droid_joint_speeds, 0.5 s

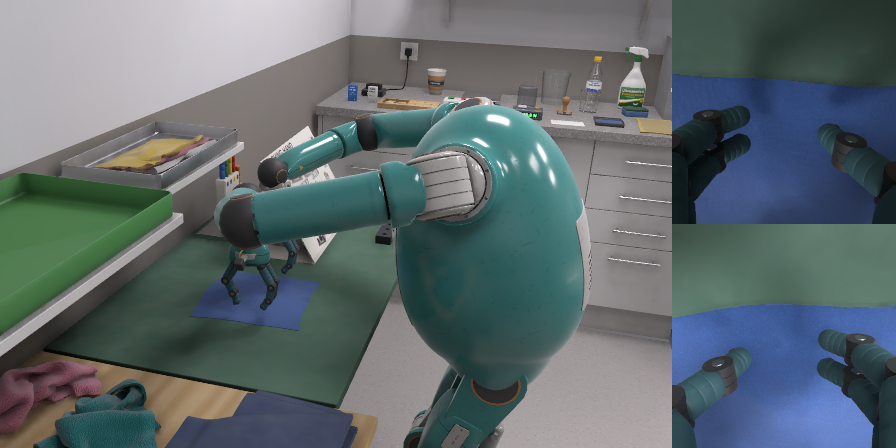R joints 77 45 -74 91 -103 80 57, 484 -132 47, 0 -1 -100, -100 -9 0, 48, tips 0 -33 146, 12 33 147, -12 32 146. L joints 82 36 -78 89 -101 80 76, 459 55 44, -3 0 -100, 100 9 -3, 49, tips 0 34 146, 12 -32 147, -12 -32 147. Torso joints 470. Base. Camera -131 1350 776, 27 -89 -36, -95 -31 3

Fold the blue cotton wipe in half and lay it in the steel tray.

[-0.02, -0.03, -0.02, -0.03, -0.03, -0.02, 0.00, 0.62, 0.000, 0.000, 0.000, 0.000, 0.000, 0.000, 0.000, 0.000, 0.000, -0.03, -0.01, -0.01, -0.02, -0.04, -0.04, 0.01, 0.61, 0.000, 0.000, 0.000, 0.000, 0.000, 0.000, 0.000, 0.000, 0.000, 0.000, 0.000, 0.000, 0.000]
